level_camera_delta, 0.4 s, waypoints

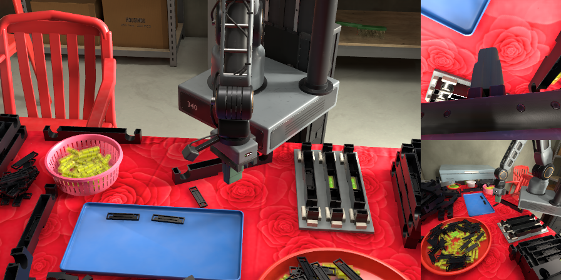R 49 773 945, 1 100 0, -59 1 80, 0. Base. Camera 866, 0 58 81, 100 0 0

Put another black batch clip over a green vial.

R403507466499552500500 B500500500
